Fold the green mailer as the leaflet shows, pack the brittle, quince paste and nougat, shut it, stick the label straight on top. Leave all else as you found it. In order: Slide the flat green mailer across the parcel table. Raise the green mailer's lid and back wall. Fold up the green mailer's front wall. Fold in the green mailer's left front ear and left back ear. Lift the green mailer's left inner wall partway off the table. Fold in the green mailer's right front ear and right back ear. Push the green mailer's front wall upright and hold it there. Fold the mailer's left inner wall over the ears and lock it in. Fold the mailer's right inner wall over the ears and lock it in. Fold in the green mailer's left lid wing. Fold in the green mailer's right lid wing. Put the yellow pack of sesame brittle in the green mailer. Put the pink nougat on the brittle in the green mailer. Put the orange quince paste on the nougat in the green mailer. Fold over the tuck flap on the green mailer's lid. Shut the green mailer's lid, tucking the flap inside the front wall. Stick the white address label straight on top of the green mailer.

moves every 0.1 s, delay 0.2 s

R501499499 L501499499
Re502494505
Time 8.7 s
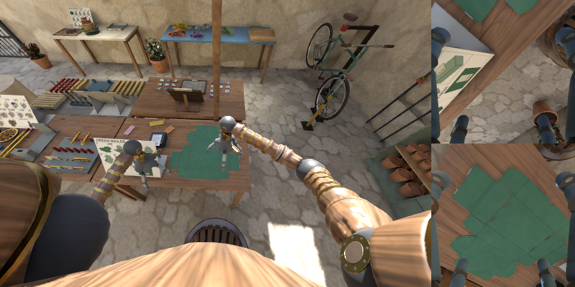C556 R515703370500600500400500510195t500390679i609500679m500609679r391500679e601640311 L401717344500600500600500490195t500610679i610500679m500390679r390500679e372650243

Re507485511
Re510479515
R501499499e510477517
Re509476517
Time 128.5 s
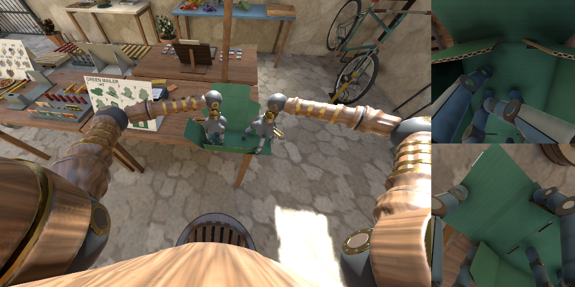C556 R562676378491600501401491512139t500416685i576499685m500574686r425500685e645580312 L501677382505600497438505579000t500472660i532495689m499464690r468497689e400601347

R496499498t500497500i503500500m500504500r497501500 Li514506503
R496499498500500501500t500503500i495500500m500495500r506501500 Li513506503
R495499498t500504500i494501500m500495500r506501500
R496499498500500501500t500511499i479501495m500480494r521501495 Li515506503
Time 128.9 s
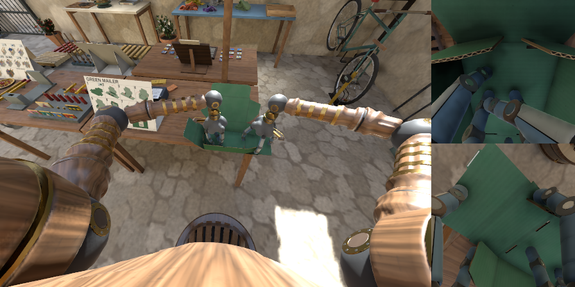C556 R561676378490599501401490512139t500416685i576499685m500574686r425499685e646581311 L501677382505600497438505579000t500472660i533495689m499464690r468497689e400601347

R496499499t500518495i480501495m500481494r519501495
Rt500521494i476501492m500478491r523501492
Rt500535489i470500488m500473488r530500488 Li517506503
Rt500507498i503500498m500506499r497500498
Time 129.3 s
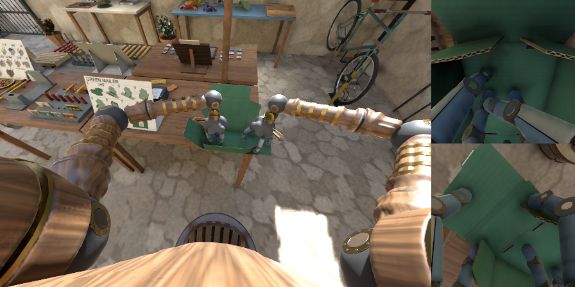C556 R560676377488599501401488512113t500426683i562500682m500558682r439500682e646582311 L501677382505600497438505579000t500472660i531495690m499464690r468497689e400601347

Rt500498500i512500501m500514502r487500501
Rt500488503i522501504r477501504 Li518506502
Rt500498501i511501502m500505501r488501502
R497499499500500501500 Li517506502
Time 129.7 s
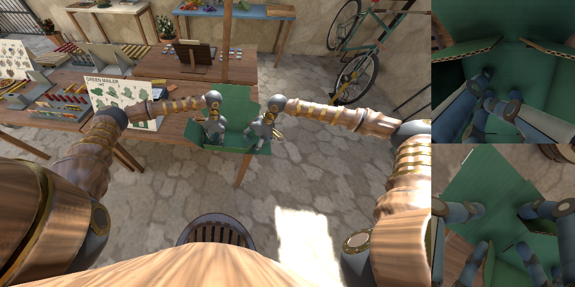C556 R560676377488599501401488512087t500445678i553499677m500551677r448499677e646582311 L501677382505600498438505579000t500472660i531495690m499464690r468497689e400601347

R495498500501500503500t500501500i504501500m500499500r496501500
R495498500501500503500t500505500i501501500m500496500r499501500 Li518506502
R495499500500500503500t500504499i492501499m500494499r508501499e501503498 Li519506502
R494499500500500504500t500510498i481500497m500485497r519501497e501503498
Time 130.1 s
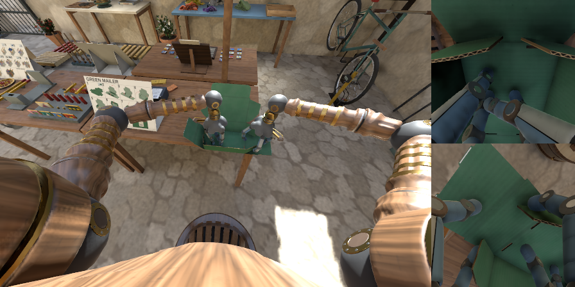C556 R559675377486599502402486512095t500443679i564499679m500557678r435499679e646582310 L502677382506600498438505579000t500472660i530495690m499464690r468497689e400601347

R494498500501500505500t500513496i474500494m500480494r526501494
R494498500501500505500t500514496i476500494m500480494r524500494 Li520506502
R494498500501500505500t500512496i480501494m500484494r520500494 Li520506501
R492498501501500506500t500504499i491501498m500494498r508500498 Li521506501
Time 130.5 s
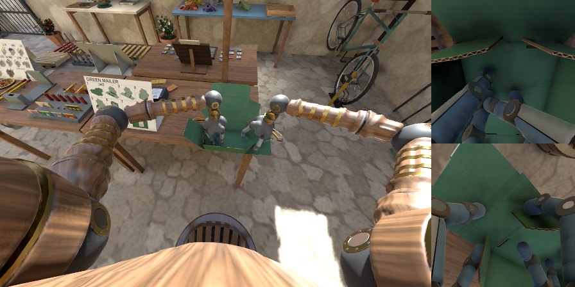C556 R557675377480598503403480512073t500452677i552499677m500544676r448500677e647584309 L502677382506600498438505579000t500472660i530495690m499464690r468497689e400601347

R492498501501500506500t500509499i489501498m500491499r510501498
R492499501500500507500t500501502i500501502m500502503r499501502 Li521506501
R491498501501500507500t500490505i512501506m500516507r488501506 Li526506502
R489498501501500506500t500487505i517501507r484501507 Li517506503r501500500
